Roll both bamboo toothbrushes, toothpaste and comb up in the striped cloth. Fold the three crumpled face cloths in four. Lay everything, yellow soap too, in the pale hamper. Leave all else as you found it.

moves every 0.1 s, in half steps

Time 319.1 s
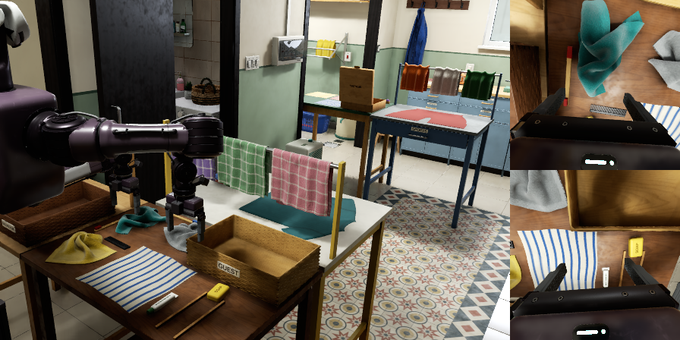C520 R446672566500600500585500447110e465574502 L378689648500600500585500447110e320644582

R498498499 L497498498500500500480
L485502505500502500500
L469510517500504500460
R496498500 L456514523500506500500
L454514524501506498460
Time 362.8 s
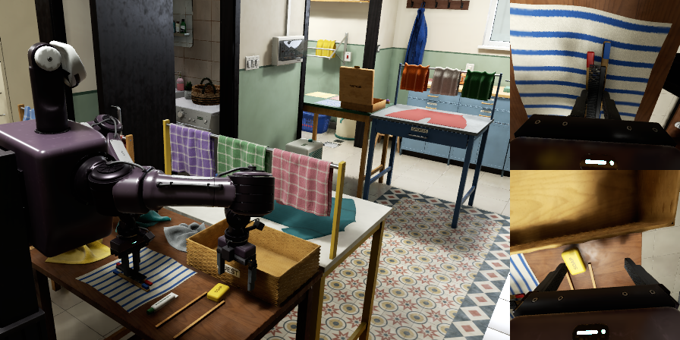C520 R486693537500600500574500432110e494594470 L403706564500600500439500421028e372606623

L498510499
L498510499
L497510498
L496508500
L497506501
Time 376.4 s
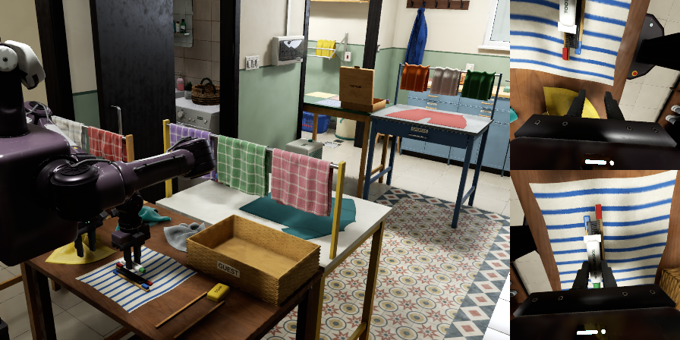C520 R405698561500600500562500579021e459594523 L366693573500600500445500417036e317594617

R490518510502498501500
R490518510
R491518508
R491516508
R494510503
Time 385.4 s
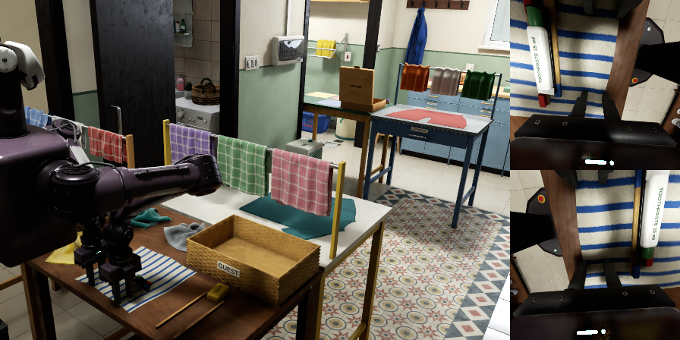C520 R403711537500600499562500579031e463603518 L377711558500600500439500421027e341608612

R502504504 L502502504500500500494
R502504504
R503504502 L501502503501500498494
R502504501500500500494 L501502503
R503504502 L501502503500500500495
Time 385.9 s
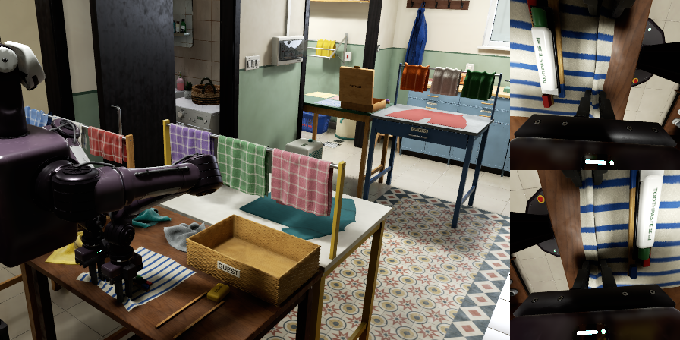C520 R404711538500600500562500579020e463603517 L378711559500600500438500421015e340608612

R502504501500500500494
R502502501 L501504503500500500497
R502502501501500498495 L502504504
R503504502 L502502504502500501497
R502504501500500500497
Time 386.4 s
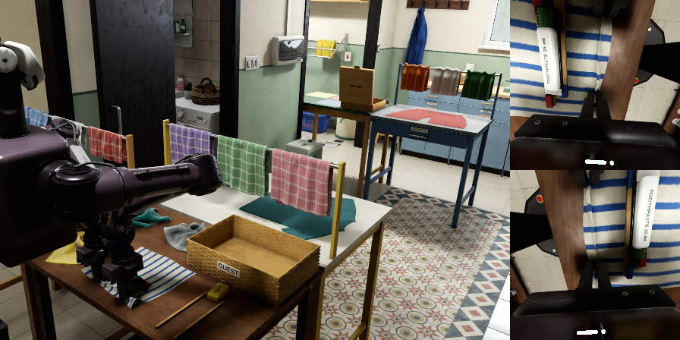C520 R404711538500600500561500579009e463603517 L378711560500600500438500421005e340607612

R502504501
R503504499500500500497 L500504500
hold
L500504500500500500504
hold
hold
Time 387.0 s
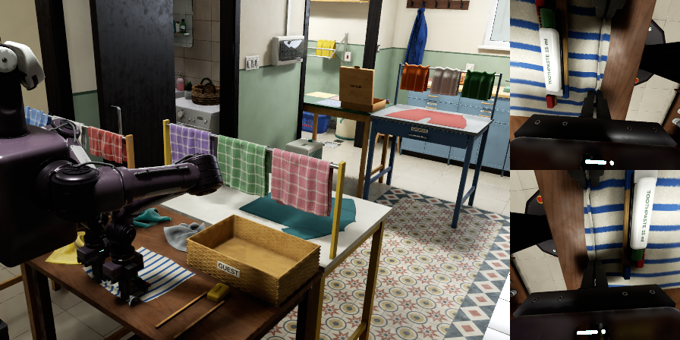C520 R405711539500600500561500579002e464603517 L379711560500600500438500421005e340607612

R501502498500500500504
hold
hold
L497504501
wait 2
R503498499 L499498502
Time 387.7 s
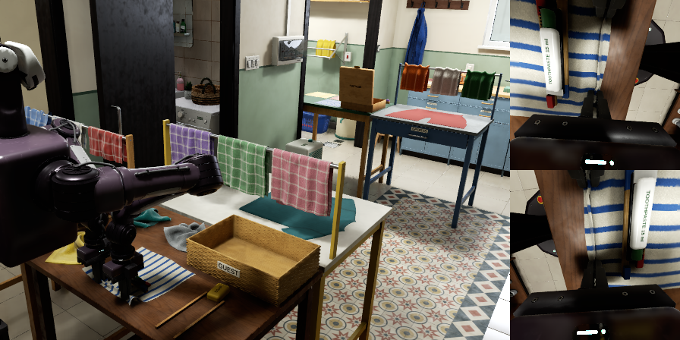C520 R405711539499600500561500579002e464603517 L379711560500600500438500421006e340607612

R503492499501500498500 L499492502
R501486498 L500488500501498498500
R501484498 L498484499
R503484502497500501500 L499484502499500502500
R504484505495500501500 L504484505497500505500
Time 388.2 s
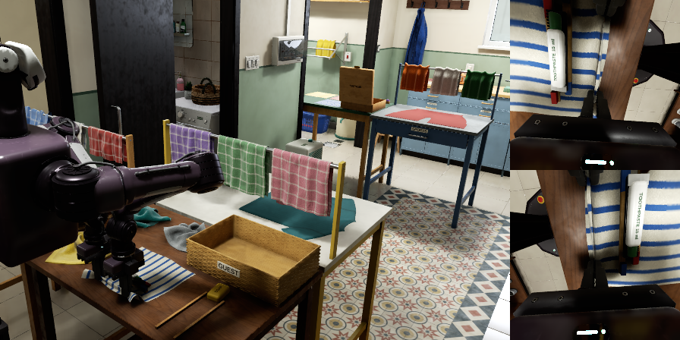C520 R405708539500600500561501579002e464600516 L379708560500600500439500421006e339606613

R506484506494500503500 L506484506495500504500
R505484507495500504500 L505484507495500504500
R507484508493500505500 L507484508494500506500
R508486509492500507500 L508486509492500507500
R508486509492500507500 L507486511492500507500
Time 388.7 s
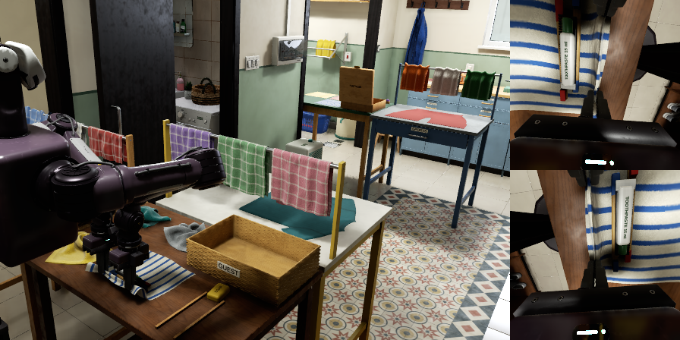C520 R407703542495600493561509579002e466598514 L381704563495600493439492421006e338603614

R507488511492502507500 L507486511492500507500
R509490512492500507500 L511490513492500507500
R513492514492500507500 L511492513492500507500
R513494514492500507500 L511494513492500507500
R511494513492500507500 L510494515492500507500
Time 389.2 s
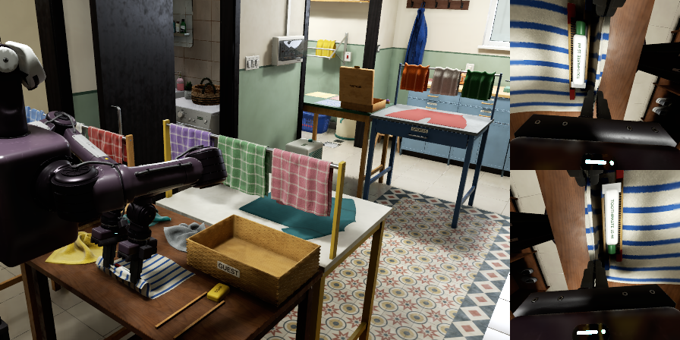C520 R411701546488598485560519577002e466596514 L384701567488598485440481422006e337601614

R511496513492500507500 L510496515492500507500
R509498512493500505500 L511498513493500505500
R509500512493500505500 L509500512494500506500
R509500512493500505500 L509502512494500506500
R510502510494500503500 L510502510494500506500
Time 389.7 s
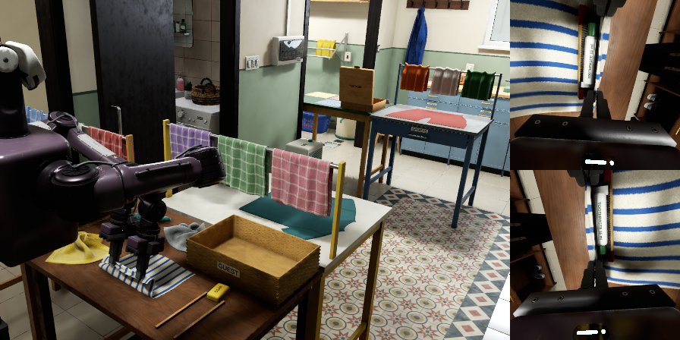C520 R413701550483596477559529575002e465597515 L387701571482596478442472424006e339602613

R510504510495500504500 L508502509495500504500
R508504509495500504500e492496514 L507502511495500504500
R507502508495500504500e492496514 L507502511495500504500
R506500506
L500500500
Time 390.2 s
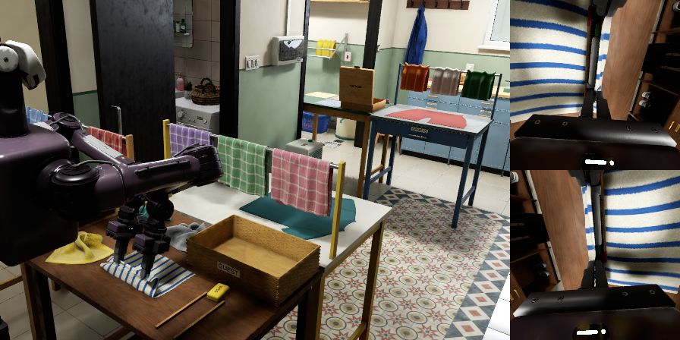C520 R416702553479594473558534574002e464597517 L390702574479594474443466425006e342602612

R499498497
hold
hold
hold
hold
R502500501500500500510 L501500503500500500510
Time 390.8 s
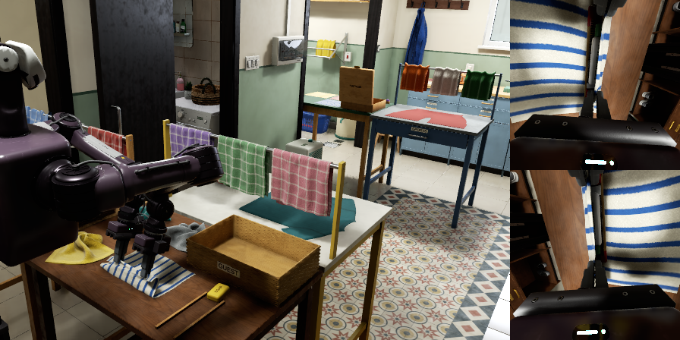C520 R416702553479594473558534574002e464597517 L390702574479594474443466425006e342602612

R504500505498500499518 L504502505500500500514
R504502505 L504502505
R504502505500500500528 L503500506500500500523
R506500506 L503500506
R506500506500500500518 L504500505500500500510
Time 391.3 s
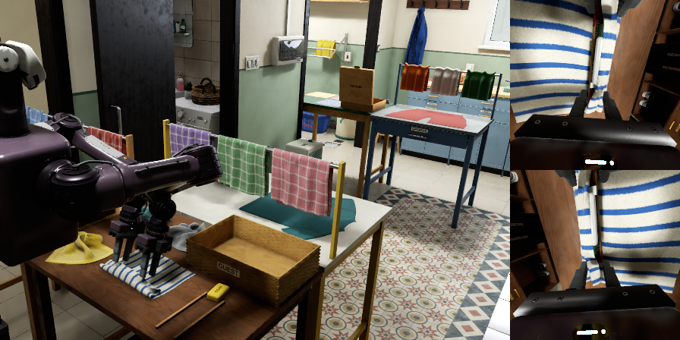C520 R418702555479594473558534574030e463597518 L391702576479594473443466425030e343602612

R504502505 L504502505
R503502506500500500510 L504502505501500498510
R503500506 L506500506
R502500504 L504500505500500500500
R502500501 L501500503
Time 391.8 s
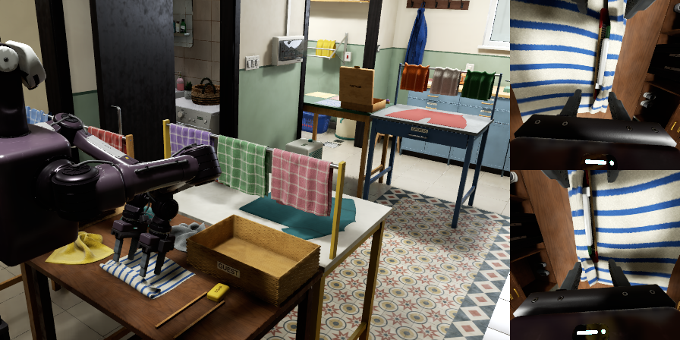C520 R419703557479594473558534574050e462597519 L393703578479594473443466425050e344602611

R500500500
hold
hold
R498498499501500498496 L499498497500500500495
R496498495504500498500 L498500496504500498500
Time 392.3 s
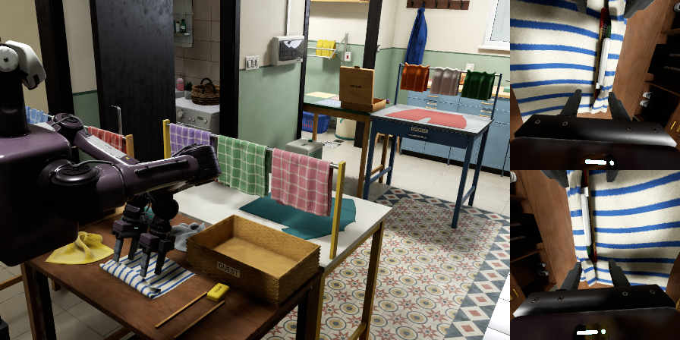C520 R419703557480594473558533574050e462597520 L393703578479594474443466425050e344602611

R492500493506500497500 L494500494506500494500e495494504
R492500493507500495500 L493500492506502494500
R493500492507500495500 L492500491507502495500
R492500493507500495494 L493500492507500495495
R492500493507500495500 L494500494506500494500
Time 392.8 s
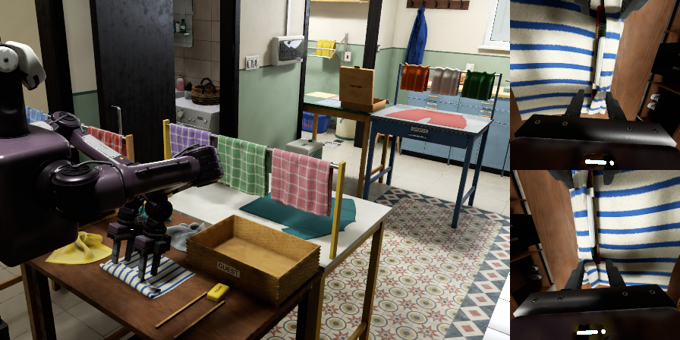C520 R417703555484597480560526576040e464597517 L391703576484597480440474424040e342601612

R492498493506500494500 L492500493506500494500
R491500492506500494500 L493498492507500495500
R491500492507500495500 L493498492507500495500
R493500492507500495500 L493500492506500494500
R494500494507500495500 L495502493506500494500
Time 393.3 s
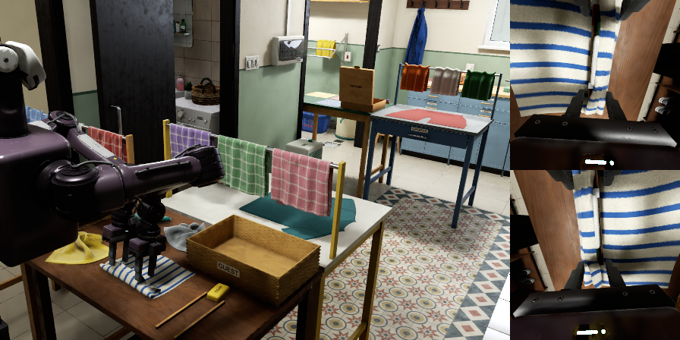C520 R415703554489598486561518578040e465597516 L390703575489598486439482423040e339601613

R495504497508500493500 L496504495508500493500
R498506496509500492500 L497506498511500493500
R498506496512498491500 L497508498511500493500
R500506500508500493500 L500506500508500493500
R502504504504500498500 L502502504505500496500
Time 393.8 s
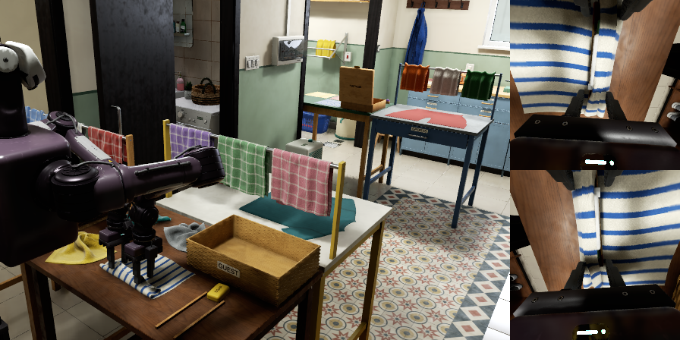C520 R415705554496600494561507579040e465597516 L390705575495600494439493421040e338601614

R505502507 L505500507
R508500507 L507500508
R508500507 L508500507
R505500507 L506500506
R503498506 L504500505
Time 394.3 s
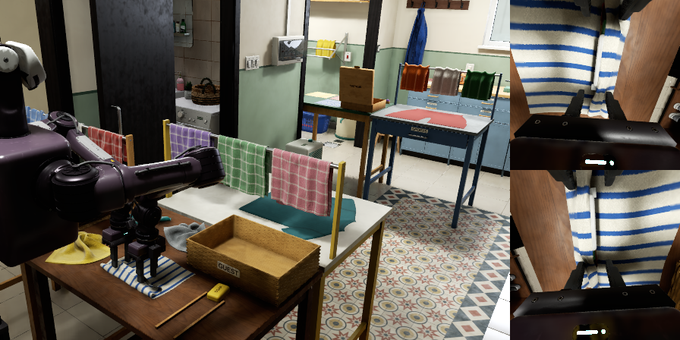C520 R417706556495600495561507579040e465597516 L392706577496600495439493421040e338601613

R505498507 L506500506
R506500506 L505500507
R506500506 L505500507
R506500506 L505498507
R505498507e497494505 L506498506
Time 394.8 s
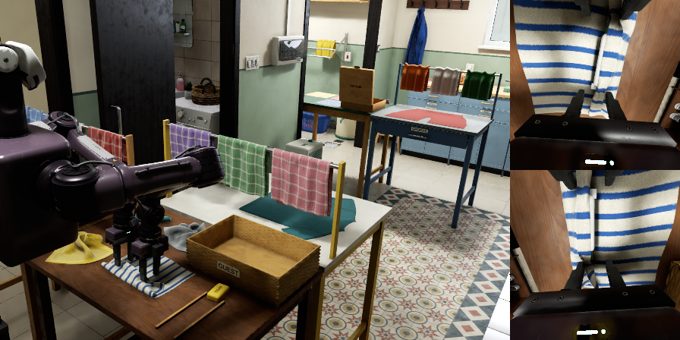C520 R419706558495600495561507579040e465597516 L393706579496600495439493421040e339601613

R505500507 L506500506
R505500507 L505502507
R506500506 L505502507
R507500508 L505500507
R507500508501500498500 L505500507
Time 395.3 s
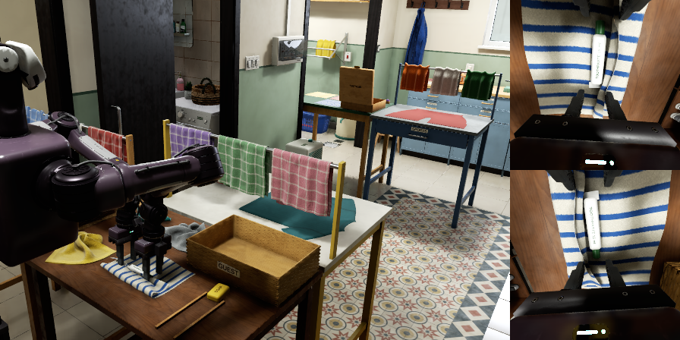C520 R421706561496600495561507579040e464597517 L395706582496600495439493421040e340602613

R505500507 L507498508501500498500
R508500507504500498500 L507498508
R508500507 L507498508504500498500
R505498507 L506500506
R505498507502500497500 L505500507504500498500e511494497
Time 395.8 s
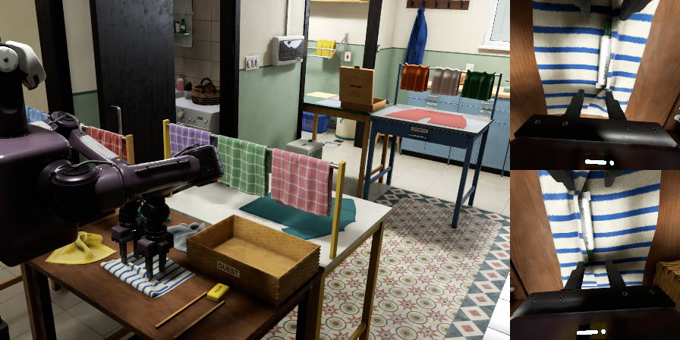C520 R423706564497600497561505579040e464597517 L397706584497600497439495421040e340601613

R506498506 L505500507
hold
R498498499502500501500
hold
hold
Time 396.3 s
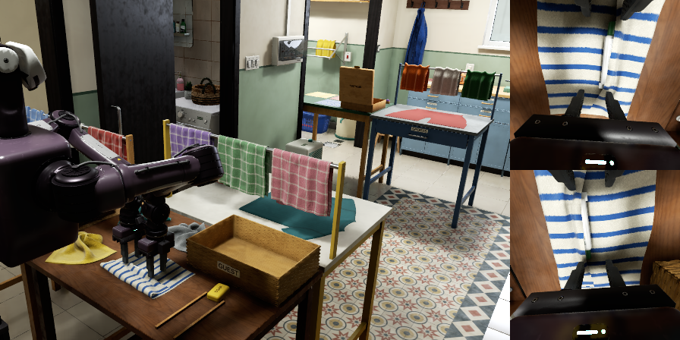C520 R423706564498600498561503579040e464597517 L398706585498600497438497421040e341600613

R500494507497500501494 L495492509501500498497
R503486515494502503500 L491484520504500498496
R500482521495502504500 L489482523504500498500
R498484520495500504500 L489484523504500498500
R488492521494500503500 L488488525
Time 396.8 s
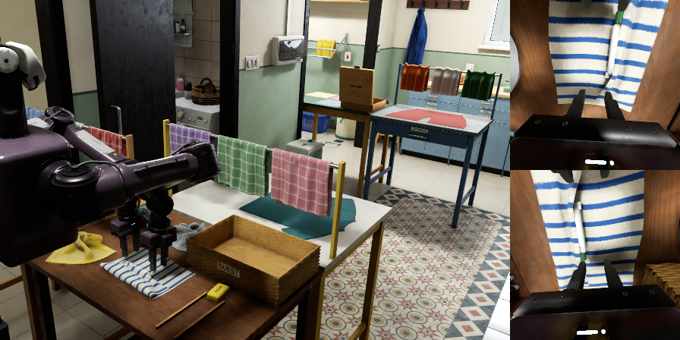C520 R423703569495600493561509578034e462596520 L396703591500600500438500421036e336598614

R475498523494500506494 L485492526
R470502524494500506500e472506532 L484496528
R472502525495500504494 L486496529
R472502525495500504500 L485494530
R473502523495500504494 L485494526
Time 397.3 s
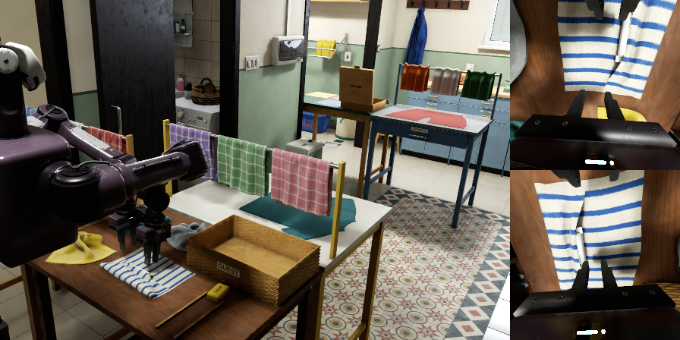C520 R415704577490599487561516578016e454598528 L392702599500600500438500421036e330596616

R481508512496500502500 L491498516
R492514502500500500496 L499500506
R498516496500500500500 L502500501
R498516496 L502500501
R497516498 L500502500
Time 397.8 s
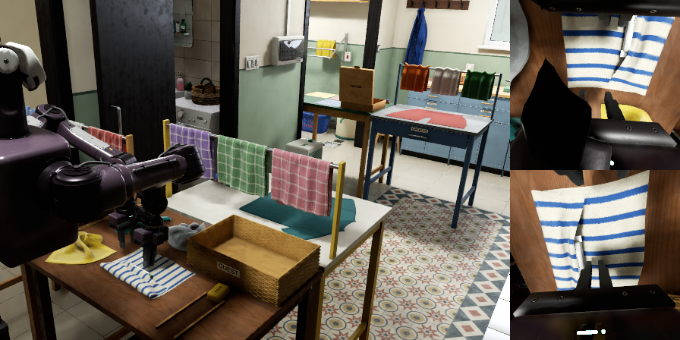C520 R413708578489598486561518577012e451601531 L391702602500600500438500421036e328596616

R497514498 L499502502
R499508497
R499502497
hold
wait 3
R502498497
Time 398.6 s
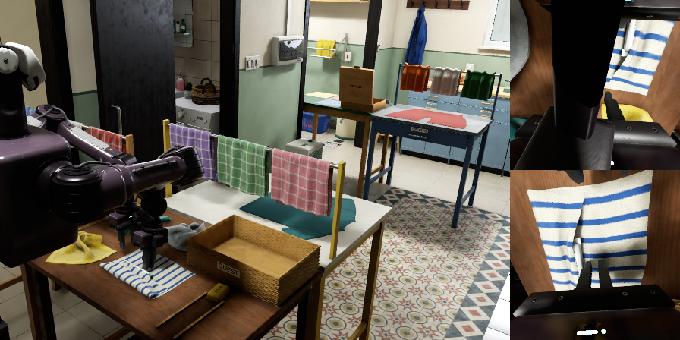C520 R413710578489598486561518577012e450602531 L391702602500600500438500421036e328596616

hold
hold
R499498497
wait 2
R499500497
R499502497
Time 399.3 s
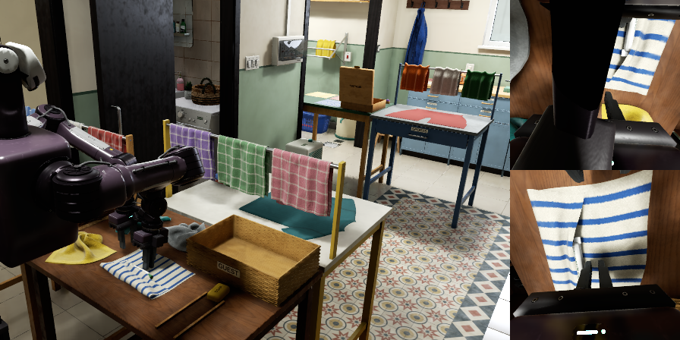C520 R413710578489598486561518577012e450602531 L391702602500600500438500421036e328596616

hold
R499502497
R500502496
R500502496501500498505
R499502495503500499500
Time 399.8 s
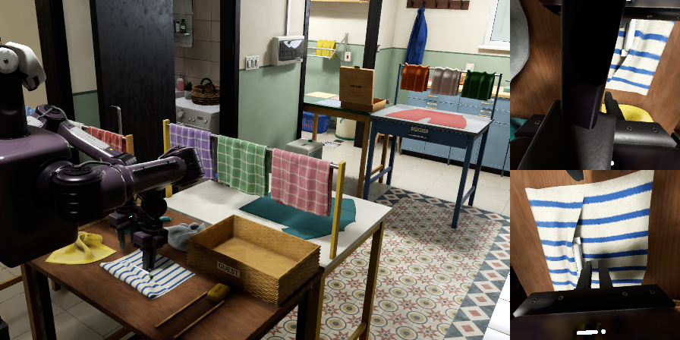C520 R413710578489598486561517577012e450603531 L391702602500600500438500421036e328596616

R497502494503498499510
R495500493504498498500
R497502494504500498510
R497502494
R498502492501500498505
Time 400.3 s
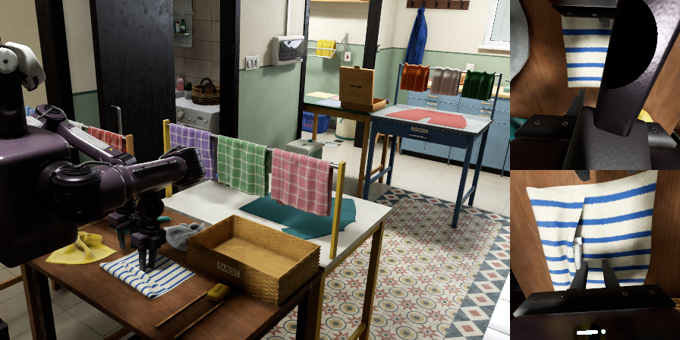C520 R412710577491599489561514578027e451602530 L391702602500600500438500421036e328597616

R498500492504500498500
R498500492504500498505
R496500491
R497500494501500498504
R495500493504500498500
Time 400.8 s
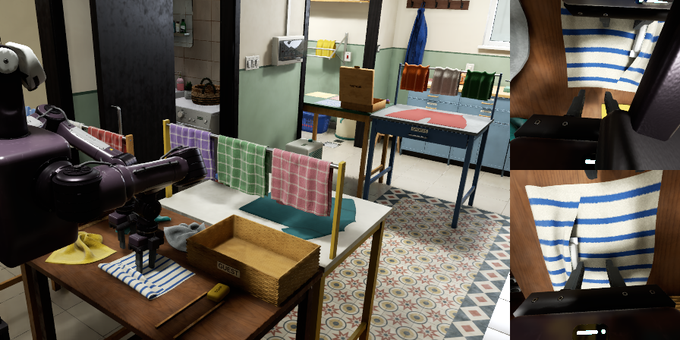C520 R411710575494599492561511579040e452602529 L391702602500600500438500421036e328596616

R495500493504500498506
R497500494
R497502494503500499500
hold
hold
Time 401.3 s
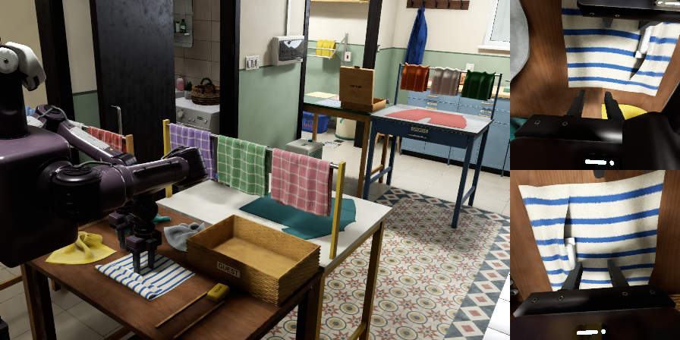C520 R410710574495600495561507579046e453602529 L391702602500600500438500421036e328596616

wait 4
R499502495
R496502491
R493502489
R491502488
R492500486
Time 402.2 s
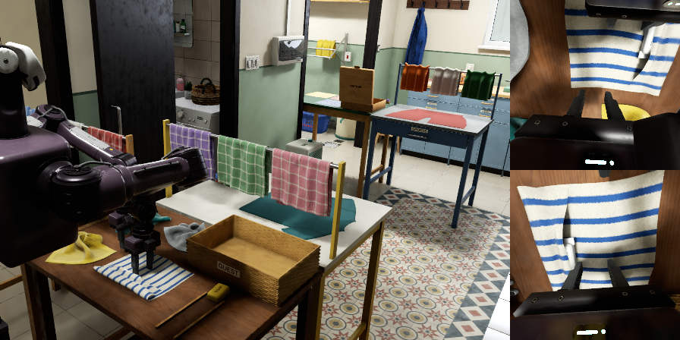C520 R409710573495600495561507579046e453602528 L391702602500600500438500421036e328596616

R492500486
R491500488
R491502488
R491500488
R492500486
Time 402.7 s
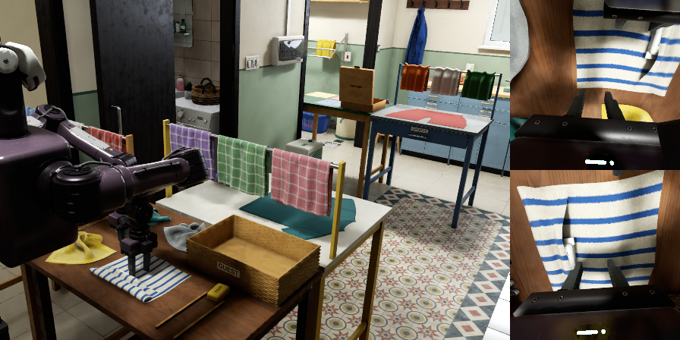C520 R407710570495600495561507579046e454602528 L391702602500600500438500421036e328596616

R493502489
R493502489
R492500486
R492502486
R494502490
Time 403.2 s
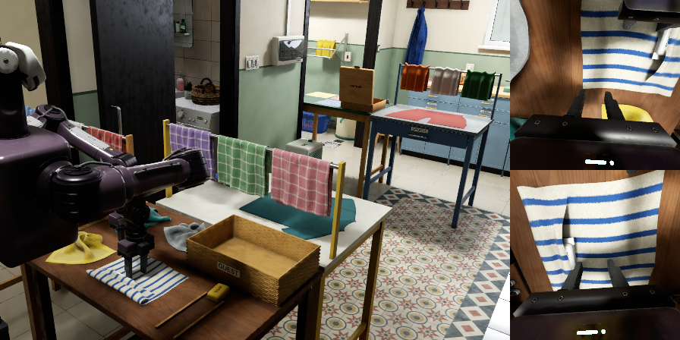C520 R405710568495600495561507579046e454603528 L391702602500600500438500421036e328596616

hold
hold
hold
R499500497500500500497 L499498497500500500496
R501494498501502498500
R503490499502502497500
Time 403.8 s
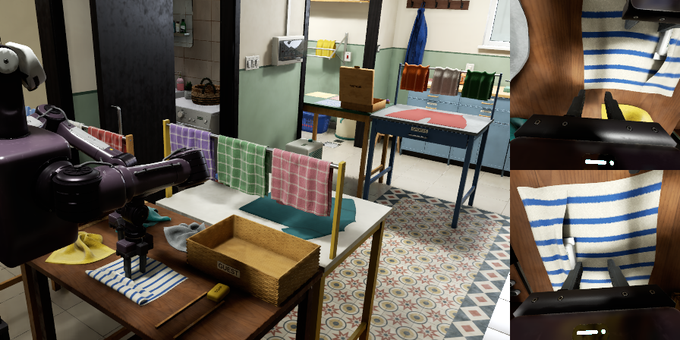C520 R405710567496600495561506579044e454603528 L391702602500600500438500421036e328597616

R504488500505500496495
R503488502505500496500
R503488502504500498500
R503488502504500498497 L501498498500500500497
R505490499504500498500 L502498497
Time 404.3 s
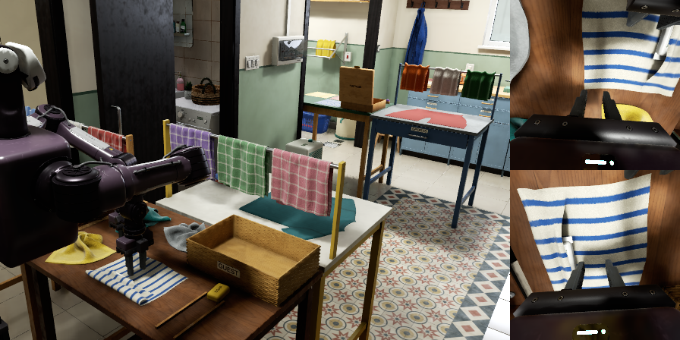C520 R406707568499600499562501579038e455601527 L391702602500600500438500421029e328596616

R508494498 L503498495
R510498499 L503498495
R512500500 L505500496
R512498500 L505500496
R512498500 L503500495
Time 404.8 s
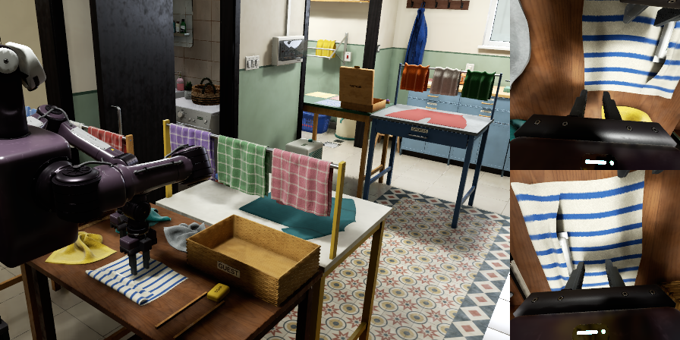C520 R409706569500600499561501579038e456600526 L392702601500600500438500421029e329597616

R510498499 L503498495
R510498499500500500497 L503498495
R510498499 L505500496
R512498500 L505500496
R512498500 L503498495
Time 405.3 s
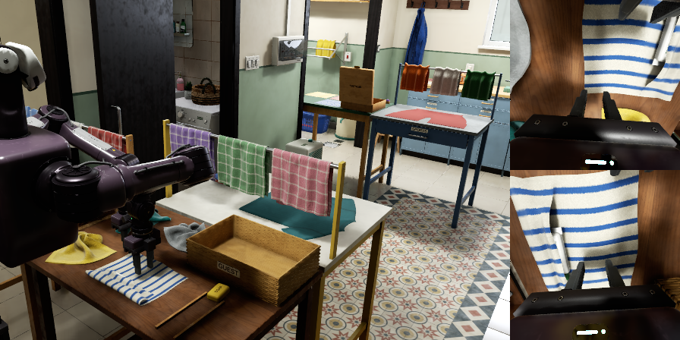C520 R412706569500600499561501579035e458599525 L394702601500600500438500421029e331597616

R510498499 L503498495
R510498499 L503500495
R512498500 L503500495
R512498500500500500497 L505500496
R510498499 L505500496
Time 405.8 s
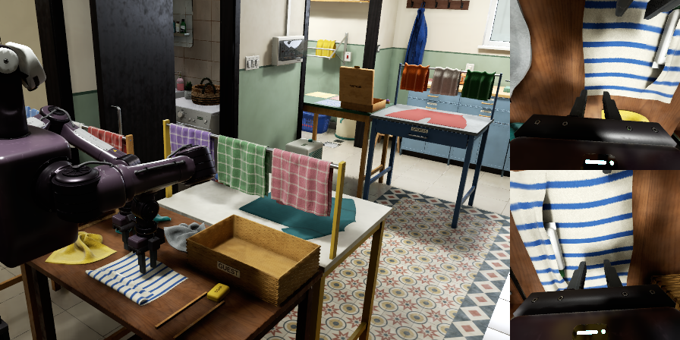C520 R415706569500600499561501579032e459599523 L395703600500600500438500421029e332597615

R510498499 L503498495
R510498499 L503498495e511494497
R510498499 L503500495
R512498500 L503500495
R512498500 L503500495
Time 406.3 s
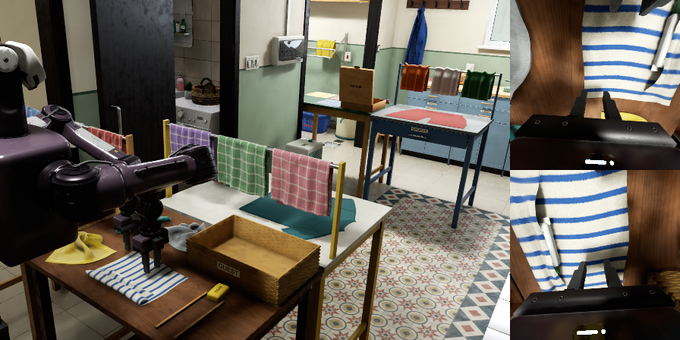C520 R419706570500600499561501579032e460598522 L396703599500600500438500421029e334597615

R510498499501500498496 L505498496500500500497
R510498499 L505498496
R510498499 L503498495
R510498499 L503500495
R509498501
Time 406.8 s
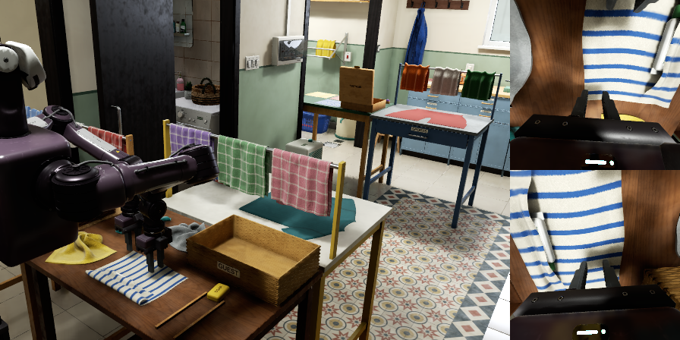C520 R421706570500600500561500579028e461598521 L397703598500600500438500421026e335597615

R511498502 L502500497
R512498500 L505500496
R512496500
R510496499500502500497e500492500 L503498495
R510498499 L503498495
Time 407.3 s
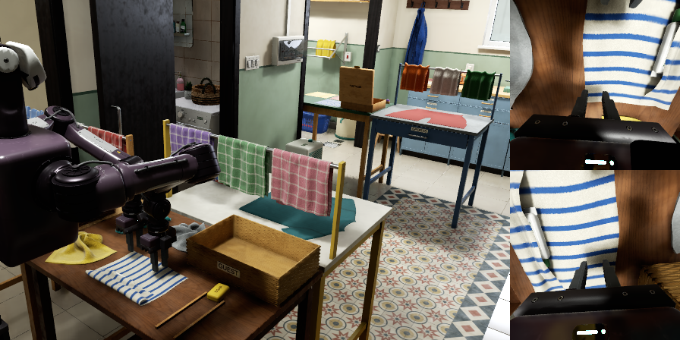C520 R425705571500600499562500578028e461597520 L398703598500600500438500421026e336597614

R510498499 L503500495
R511498502 L503500495
R509498501 L503500495
R510498499 L503500495
R510498499 L503500495
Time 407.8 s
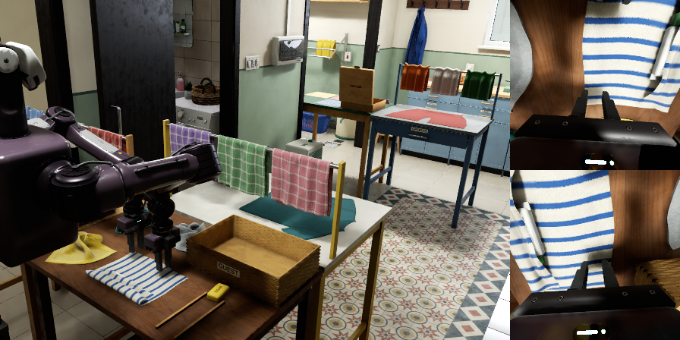C520 R428705571500600499562500578025e462596519 L399704597500600500438500421026e337598614

R509498501 L505500496
R507500500 L505502496
R504504498 L506504494
R501504498 L507504492
R503504499 L507504492501500498500
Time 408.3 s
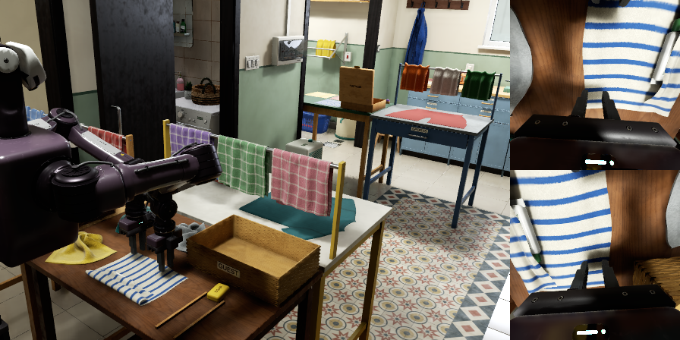C520 R429706572500600499562500578025e463596519 L401705595500600500438500421026e339599613

R503504499 L506504494
R503504499 L506504494
R503502499 L508506493
R504502498 L508506493
R504504498 L507504492
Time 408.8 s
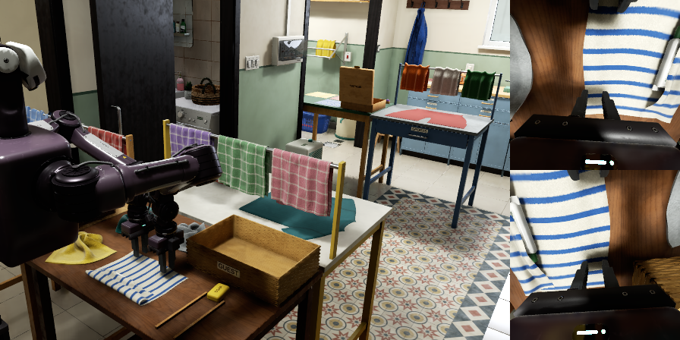C520 R430707572500600499562500578025e463597519 L404707594500600500439500421026e341600612

R503504499 L507504492
L503504495
hold
hold
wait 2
R500504500 L500502500
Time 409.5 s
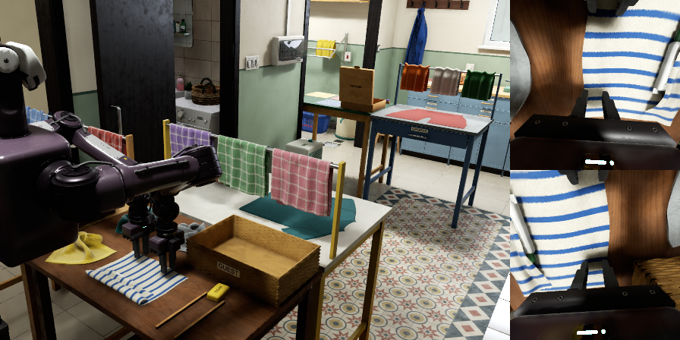C520 R431708572500600499562500578025e463597519 L404707594500600500439500421026e343601612

R502508501 L500508500
R502510501 L498512499
R499510502 L498510499
L499506497
hold
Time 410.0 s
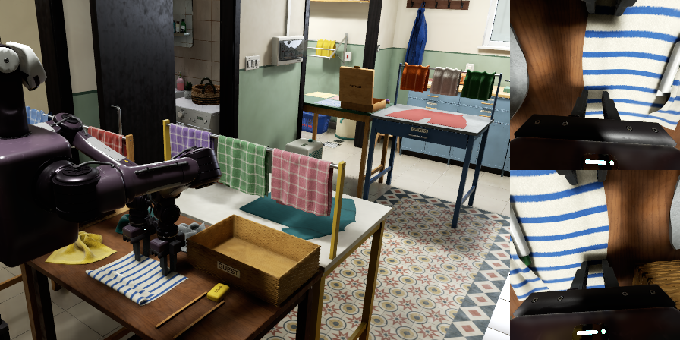C520 R431710572500600499562501578025e462599520 L405710594500600500438500421026e343602612

hold
hold
R499500497 L498500499
R499502497
R499504497 L498502499
L498502499
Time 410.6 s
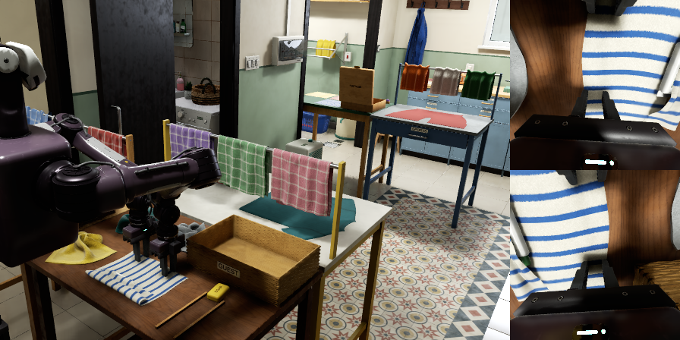C520 R431711572500600499562500578025e462599520 L404710594500600500439500421026e343603612

R498502499
L498500499
L498502499
L500502500
R499504497500498500495 L498502499500500500495
R498504496 L498502496
